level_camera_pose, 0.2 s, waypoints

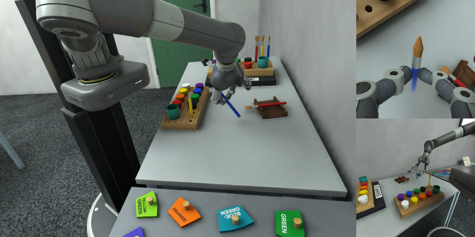R 124 412 765, 5 90 44, 77 -31 55, 7, tips 0 -17 175, 30 95 177, 0 13 178, -30 95 176. Base. Camera 530, -8 53 84, 99 14 0
R531603441505590544577469555007t500500500i500500500m500500500r500500500 B500500500

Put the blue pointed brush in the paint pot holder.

R521601439499583556589474539000t500507498i500501500m500490495 B501500500
